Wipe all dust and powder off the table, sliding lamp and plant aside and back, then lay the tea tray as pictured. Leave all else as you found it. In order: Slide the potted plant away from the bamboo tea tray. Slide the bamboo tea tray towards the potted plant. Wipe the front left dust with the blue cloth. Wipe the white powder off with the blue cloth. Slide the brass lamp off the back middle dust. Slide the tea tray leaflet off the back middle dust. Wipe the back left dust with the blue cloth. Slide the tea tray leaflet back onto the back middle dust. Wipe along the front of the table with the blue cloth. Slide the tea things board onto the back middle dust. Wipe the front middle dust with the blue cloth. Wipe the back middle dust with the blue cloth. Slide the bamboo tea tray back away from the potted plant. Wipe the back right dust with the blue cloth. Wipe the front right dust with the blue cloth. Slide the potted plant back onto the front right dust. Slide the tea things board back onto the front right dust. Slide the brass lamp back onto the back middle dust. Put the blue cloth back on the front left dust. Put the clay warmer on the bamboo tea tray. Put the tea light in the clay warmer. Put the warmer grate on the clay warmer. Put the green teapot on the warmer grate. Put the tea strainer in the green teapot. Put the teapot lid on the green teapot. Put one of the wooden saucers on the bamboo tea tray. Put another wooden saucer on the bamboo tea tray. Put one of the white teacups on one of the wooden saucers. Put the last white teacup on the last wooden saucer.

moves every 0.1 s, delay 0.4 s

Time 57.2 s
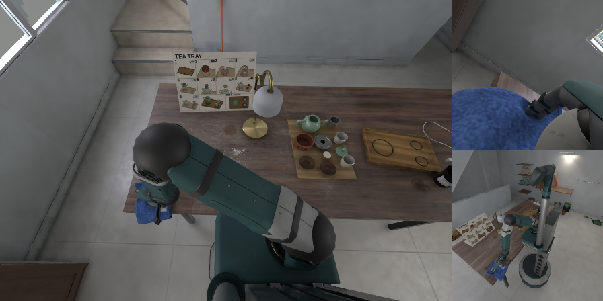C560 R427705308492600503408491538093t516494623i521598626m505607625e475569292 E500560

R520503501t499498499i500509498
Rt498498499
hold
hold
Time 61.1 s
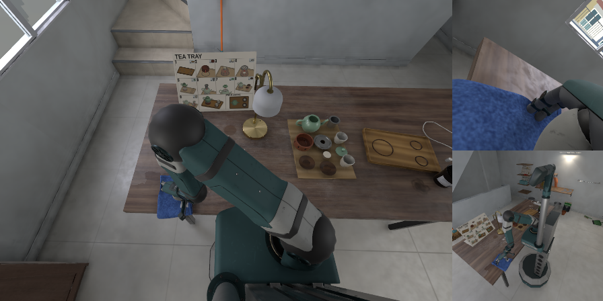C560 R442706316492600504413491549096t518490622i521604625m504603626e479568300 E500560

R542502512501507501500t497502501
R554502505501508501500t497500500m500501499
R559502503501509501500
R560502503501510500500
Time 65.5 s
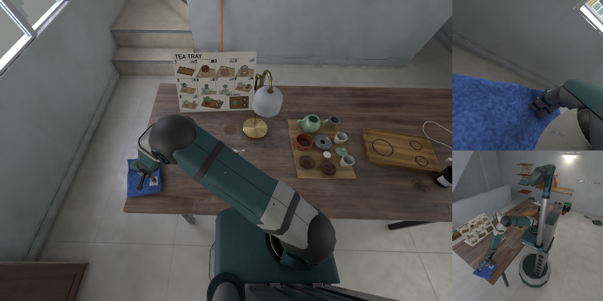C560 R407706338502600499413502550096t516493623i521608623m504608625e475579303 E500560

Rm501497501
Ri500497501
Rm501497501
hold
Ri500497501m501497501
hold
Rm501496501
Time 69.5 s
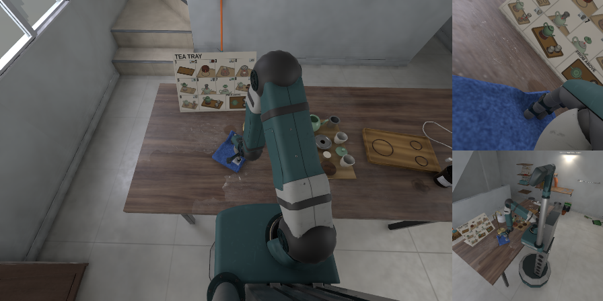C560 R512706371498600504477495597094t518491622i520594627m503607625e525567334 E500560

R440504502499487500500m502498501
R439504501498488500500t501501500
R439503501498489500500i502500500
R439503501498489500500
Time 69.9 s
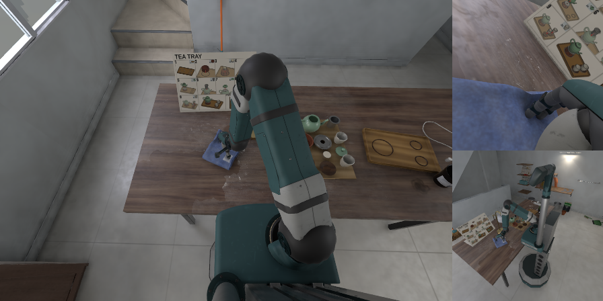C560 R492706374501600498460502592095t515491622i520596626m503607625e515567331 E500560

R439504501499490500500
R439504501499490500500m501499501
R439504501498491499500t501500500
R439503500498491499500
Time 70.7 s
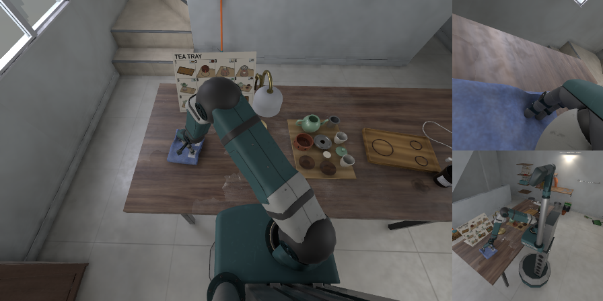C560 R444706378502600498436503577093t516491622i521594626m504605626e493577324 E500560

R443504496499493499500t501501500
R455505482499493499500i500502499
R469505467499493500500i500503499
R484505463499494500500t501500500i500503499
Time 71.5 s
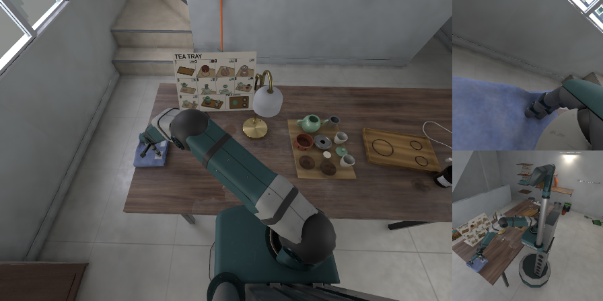C560 R407706371502600499422502563095t517492622i520597626m504608625e479590316 E500560

Ri500497501
Rm501496501
Rm501496501
Ri500498501
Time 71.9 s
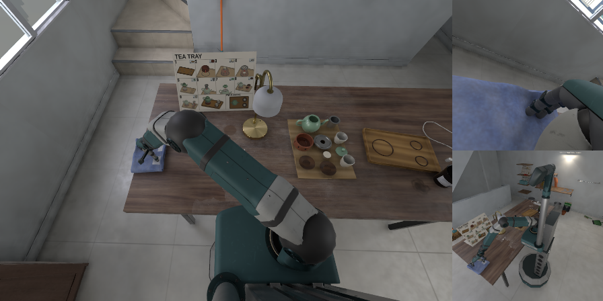C560 R406706366501600499421502562096t517492622i521598626m504609625e478589315 E500560

Ri500497501m501496501
hold
Rm501495501
Ri500498500
Ri500499500
hold
Rt500501500
Rm501496501
hold
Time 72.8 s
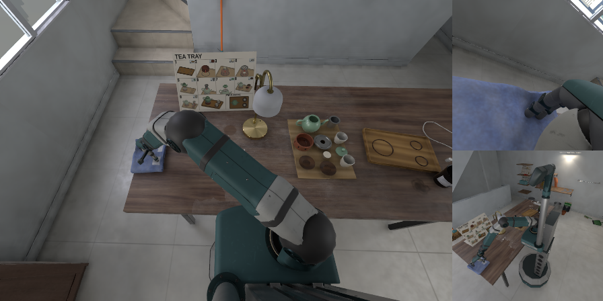C560 R406706366501600499421502562094t517492622i521596626m504606625e478589315 E500560

Ri501500500
hold
R509504497
R523504496499502498500
R539504496499504499500
R551504496499505499500i499498500
R557504496499506498500t499500500
R559504495498506498500m499496501
R560504496498507498500i499498501
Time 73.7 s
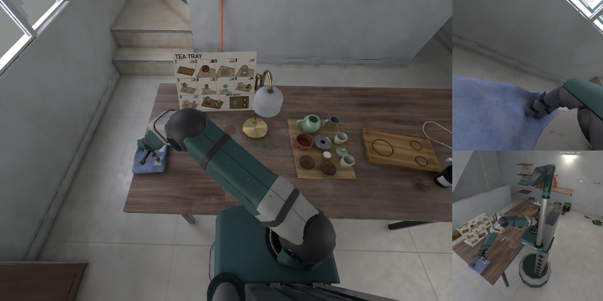C560 R412706365501600499422502563094t517492622i522597626m505607625e481584315 E500560

R561503496498508498500i498497501
R561503496498508498500
R561504496499509498500
R560504496499509499500
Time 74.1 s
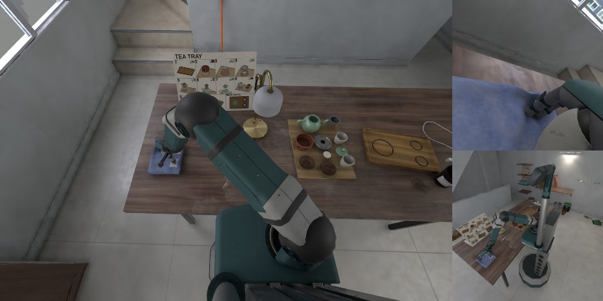C560 R431706363501600499427501568094t517493622i522597626m505606625e486577317 E500560

R561504496498510498500m499496501
R561503496498510498500i499499500
R561504496498511498500
R561504496498512499500
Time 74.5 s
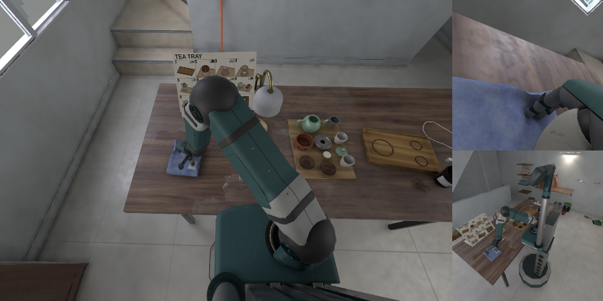C560 R458706361501600499437501577093t517493622i520596627m504606625e497569321 E500560

R562503496498513499500
R563504496498514499500i500499500
R562504496498514499500i501500500
R562503496498515498500i500501500
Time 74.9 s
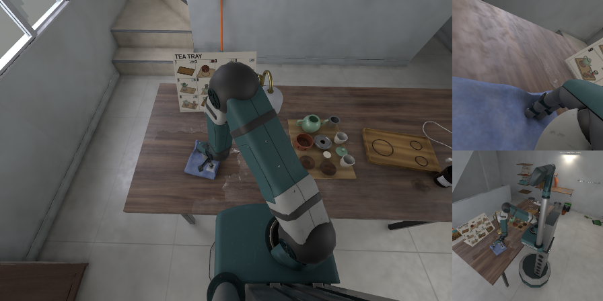C560 R481706359501600498449502586093t517493622i520596626m504606625e508565326 E500560

R563503496498516499500i499500500
R563504496499517499500i499499500m500497501
R563505496500517499500
R560504495502516499500
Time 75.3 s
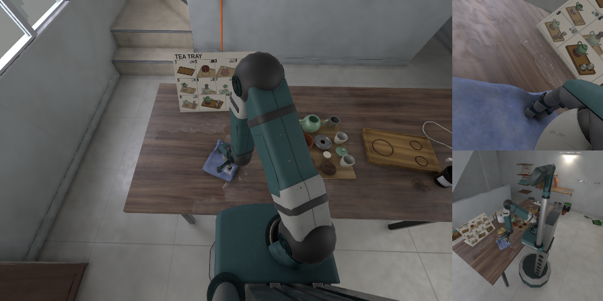C560 R505706358500600498467502594093t517492622i521596626m504606625e521564331 E500560

R555502494506515499500
R537501494508511500500
R511500496507503500500
R484500498504494499500
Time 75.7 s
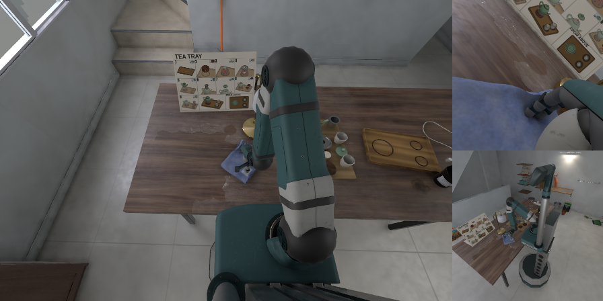C560 R526706356499600499487501599093t517492622i521596626m504606626e533565334 E500560

R463501499502487499500t499500500i500501500
R450502500501484500500i500508498m500500499
R444502500500483500500i501509498m500501499
R442502499500483500500t503500500i501508498m500502499
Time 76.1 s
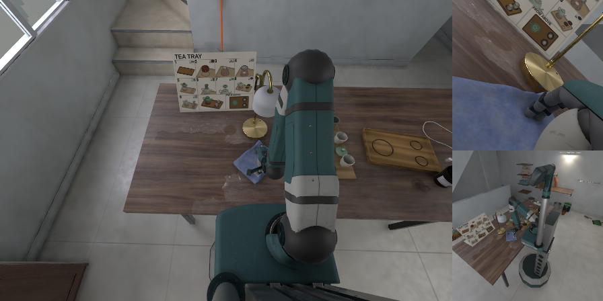C560 R538705355499600510499490600092t516492622i520595626m504604626e540569337 E500560

R441501498501483501500t504501500
R441501498501484501500
R441501498501485501500t505501501m500501500
R441501497501485501500
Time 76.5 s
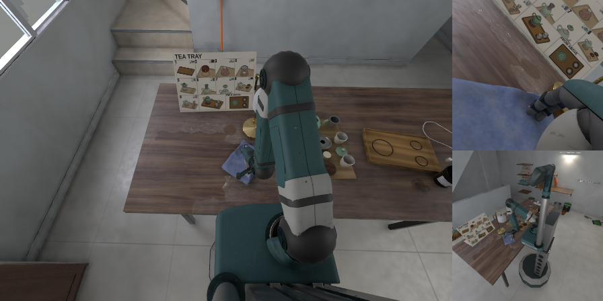C560 R518706355498600509477491597096t514492622i521603625m504604625e524568334 E500560

R440501497501486501500
R441502494500487501500t504502501
R443502488499487500500
R447503478497486499500
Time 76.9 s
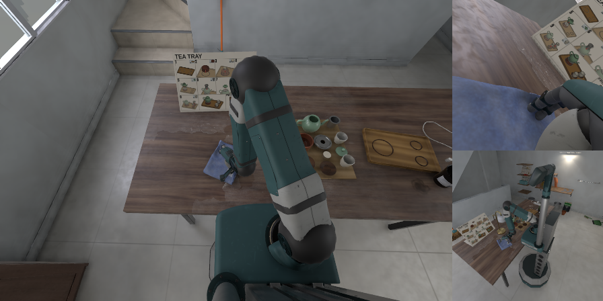C560 R494705354496600509455490589096t515491622i521605624m504606625e509568328 E500560

R452505467496486497500
R456504460495486496500
R458502457495486496500t503501500m501500500
R458502457496486497500
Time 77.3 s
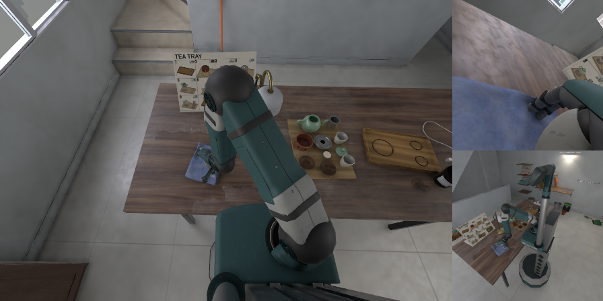C560 R471706351496600506438493578096t516490622i521606624m504606625e497567320 E500560

R457502457498486498500
R456502457498486499500
R456503457499486499500m502499501
R455503457499486499500i501498500
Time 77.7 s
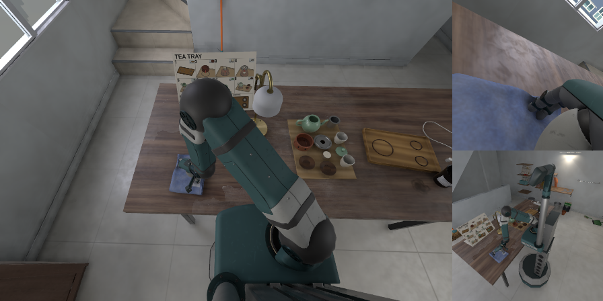C560 R453706336501600500424501564096t518491622i521607624m503607625e487566309 E500560

R455503457499487499500t500501500
R453503460499489499500t499501500
R450503464499490499500i500497501
R454503473499492499500i500495502
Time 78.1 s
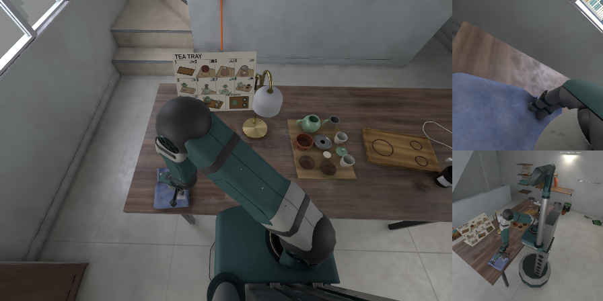C560 R436706320502600500412502548096t519492622i521607624m504607625e479567298 E500560

R463503484499495499500t499500500i500493502
R475503491i500493502m501502501
Ri500493502
Ri500494502m501504500
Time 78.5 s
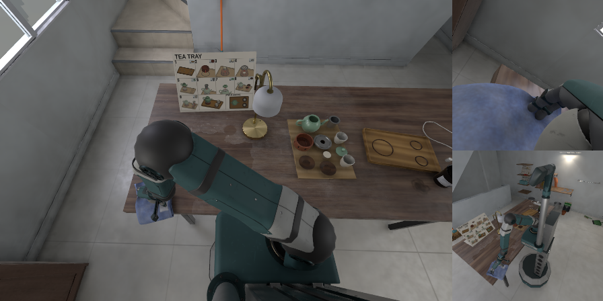C560 R417706307502600500406502534096t518492622i521605624m504605625e473571289 E500560

Ri500494501
R499504497i500494501m501505499
hold
Rm500505499
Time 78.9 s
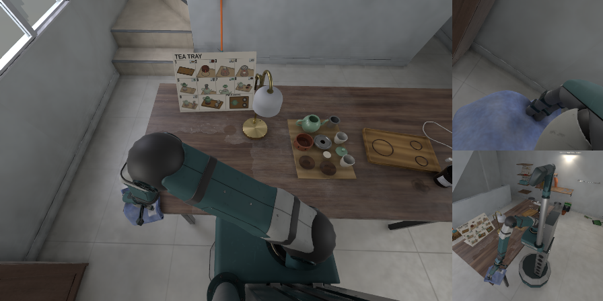C560 R408706304502600499405502531095t517491622i521599625m504603626e471573288 E500560

Ri501494501m500505499
Rm500506499
R500503497500499498500
Ri501494501
R500504498
Ri500493502
hold
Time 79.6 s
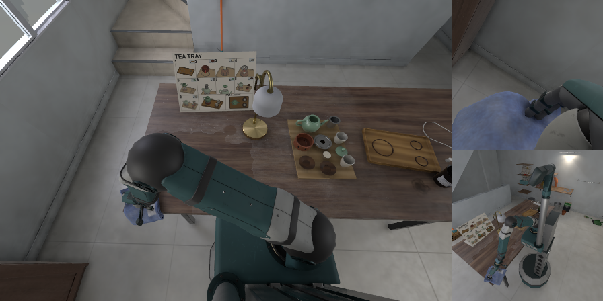C560 R408706304502600499405502531095t516491622i521597626m505606625e471573288 E500560

hold
R500503514499503498500i501495501m499504500
R500503530499506498500
R501504545499508498500i500497500
R501504554500510499500i499498500
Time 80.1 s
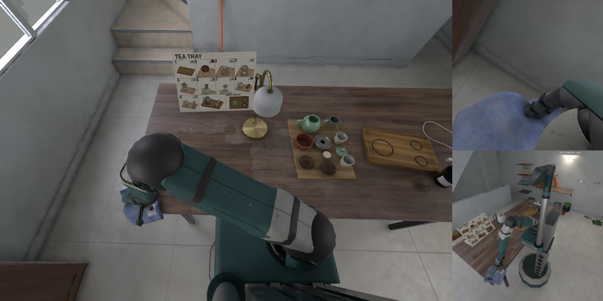C560 R408706304502600500405502531094t516491622i520596627m505607625e471573288 E500560

R502504559499510499500i499499500
R502504561499510498500i499499500
R502504561499510498500i499499500m498502499
R502503561500509499500i499499500
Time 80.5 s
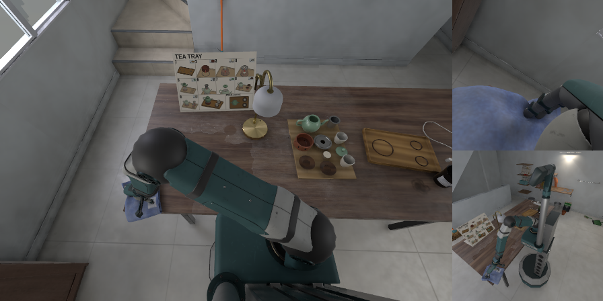C560 R408706317502600499408502539095t517491622i522595627m505607625e473575295 E500560

R503504561500509499500i499499500m498501500
R503504561499509499500
R503503562499509499500m499500500
R502503561500508499500m499500500
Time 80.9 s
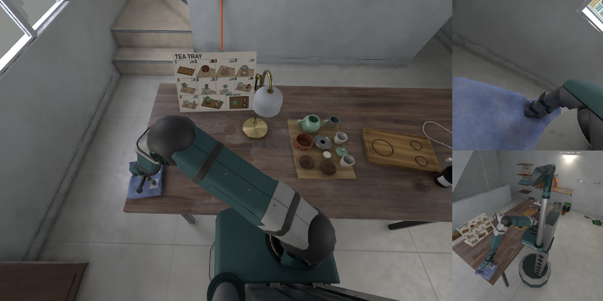C560 R407706341502600498414502552095t517491622i521596626m504608625e476580306 E500560

R502504561500507499500
R502504559499507499500i499499500
R504504556499507499500t499501500
R508504548500506499500m499500500
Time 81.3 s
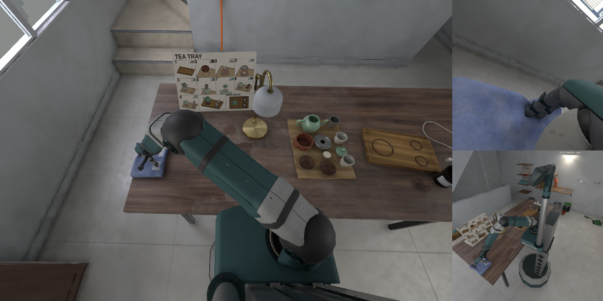C560 R407706365502600498421502562095t517491622i521596626m504607625e479589316 E500560

R524504531500506499500
R541504514499506499500i499499501m499500501
R554503503499507499500
R560504499499507499500i500496501m500498501
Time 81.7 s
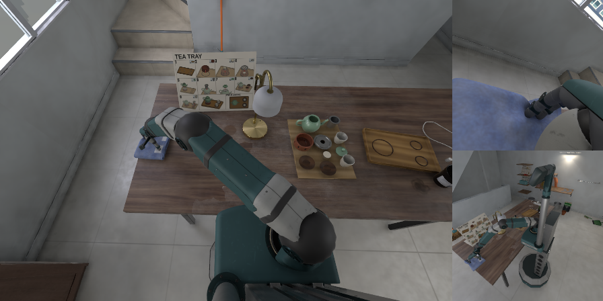C560 R407706388502600498428503569094t517492622i521596626m504607625e482602323 E500560

R561504497499507499500i500496500m500497500
R561504497499507499500i500498500m500496501
R561503497498508498500
R561503497498508498500m500497501
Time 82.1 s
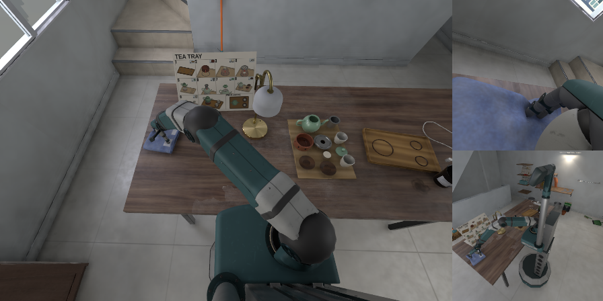C560 R423706393501600498434502575096t516492622i520598627m503609625e489591327 E500560

R561504496498508498500
R562504496498509499500t501500500m500496500
R562503496498510499500
R562503497498510499500
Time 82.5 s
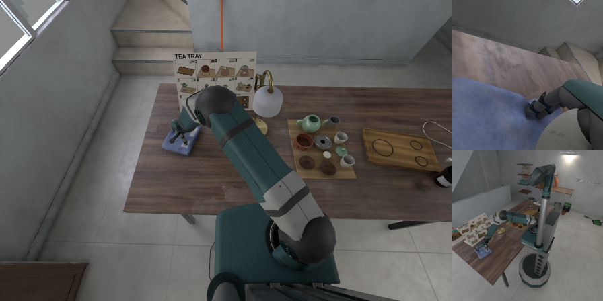C560 R444706391501600499441502581095t516492622i521597626m504608625e495582328 E500560

R562503497498510499500
R561504497498510499500m500498501
R556503498498510499500
R546503502498508499500t499500500
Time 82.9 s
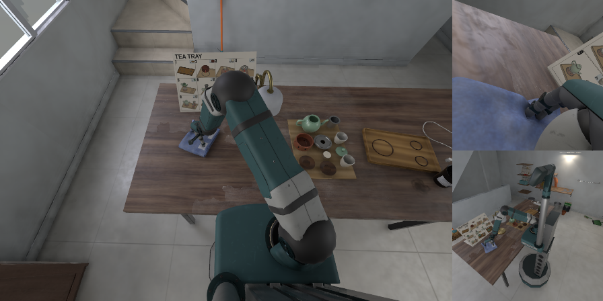C560 R471706389500600498453502588094t517492622i521597626m504606625e508574332 E500560

R525504514499505499500
R505503528
R496503535498501499500
R493504533m500501500
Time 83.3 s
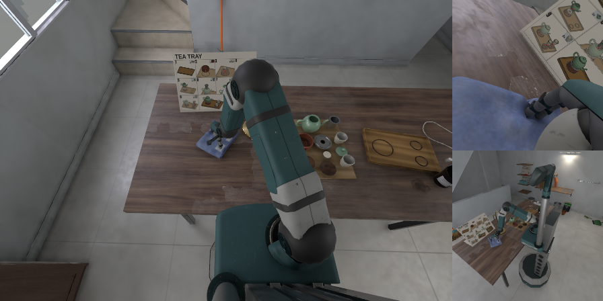C560 R493706388500600498466502594094t517492622i521597626m504606625e518570334 E500560

R482503522499498499500m500502500
R467504510499494499500i500502500m500503500
R454504504499492499500
R446504502499491500500i501501500m500502500
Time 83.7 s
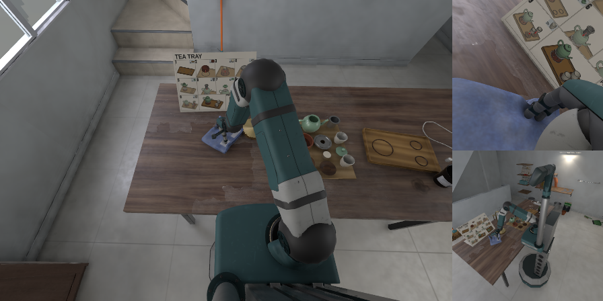C560 R495706398501600498469502595092t516492622i521594627m504603626e519573336 E500560

R441504502499491500500t501501500i501501499m501502500
R440504501498491500500i501501499
R439503501498491499500i501502499
R439503501499491499500t502500501i501501500
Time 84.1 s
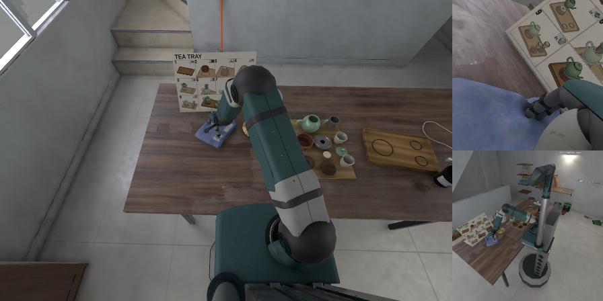C560 R480706404501600498461502592094t516492622i520596627m503606625e511579336 E500560

R439504501499492500500i501499501
R440504501499492500500i501498501m502500500
R440504500499492500500
R440504500499493500500
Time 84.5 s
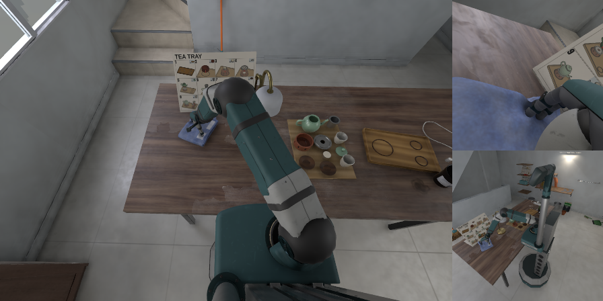C560 R456706406502600498449503586095t516492622i520598626m503607625e501587334 E500560

R446504499499494500500i501499500
R456504498499495499500
R477504492499496499500
R496504488
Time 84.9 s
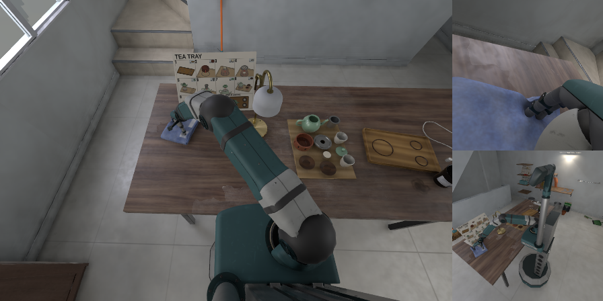C560 R435706408502600498441503581094t517492623i521597626m504606625e494596332 E500560

R503504489
R502504494499500500500i500497501
hold
Rt499500500i500496501m500498501
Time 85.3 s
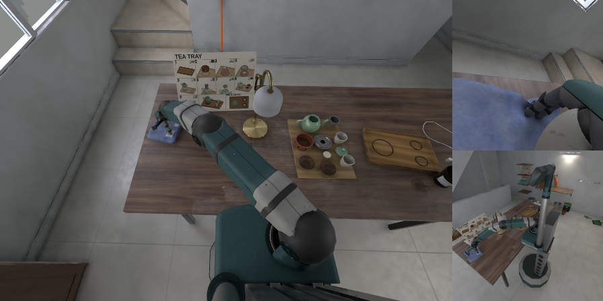C560 R419706407502600498436503576095t517492623i521597626m504607625e488607330 E500560

hold
hold
Ri499497501m500498501
hold
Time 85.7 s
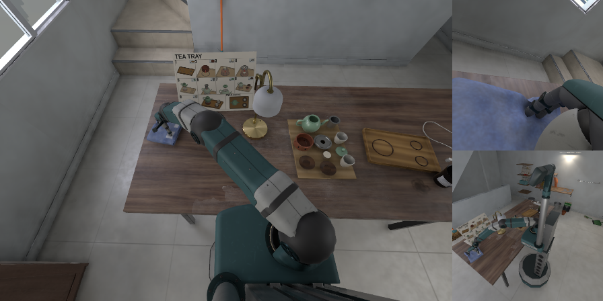C560 R419706405501600499436502577095t517492623i521597627m504608625e488605329 E500560

Rm500497500
Ri500497500m500497500
Ri500498500
R501504498i500499500
Rt501500500
Ri500499500
Rm500497501
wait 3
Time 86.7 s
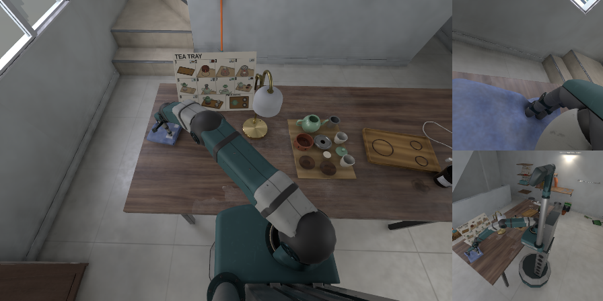C560 R419706405501600499436502576094t517492623i521597626m504607625e488605329 E500560

hold
Ri501498501
hold
Ri501497501
hold
Ri500499500
hold
hold
Rt501500500i501500500
hold
hold
Rm501497500
hold
hold
hold
Rt501500500
Rm500498501
Ri499500500
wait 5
Ri501500500
hold
hold
hold
hold
R501490499
R503477498
R513473498501499498500t499498500m500498500
R527477497503497498500t498496501i500506499m500501500
R541486496506496497500i500507498
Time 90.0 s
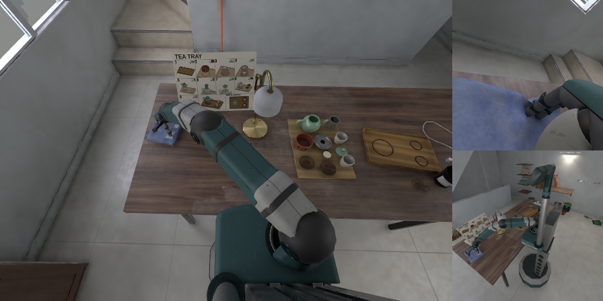C560 R419705405501600498436502576095t517492623i521598626m504606625e488605329 E500560

R550494494507495496500i500506498
R555498493507495495500t499499500m500501499
R557499494508496495500
R557499494508496495500m500501500
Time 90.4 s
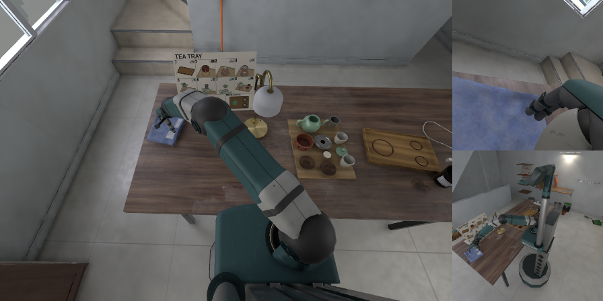C560 R430695404504600503433500574096t516488623i521603625m504605626e493588328 E500560

R557499494508497494500
R557499495507497494500
R557499495507498493500
R557499495507498493500
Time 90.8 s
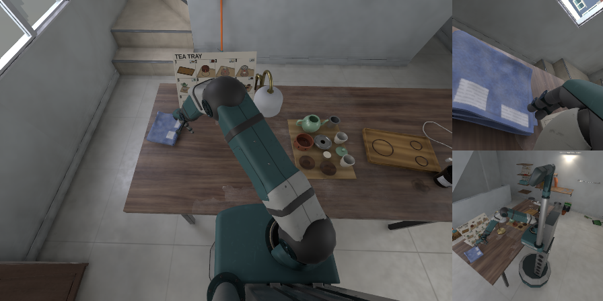C560 R453694401510598516428496570096t515487623i521606624m504606625e501575328 E500560

R557500495508499493500
R557500495508499493500
R557500495507500492500
R558499495507500491500
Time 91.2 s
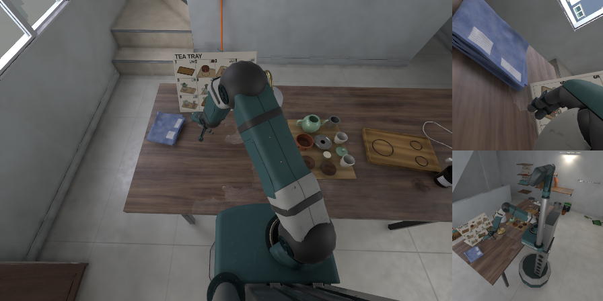C560 R477694399518595527425495566096t515488623i521606624m504607626e511568329 E500560

R558499495507500491500
R557499495506501491500
R554500496506502491500
R543500497505502493500
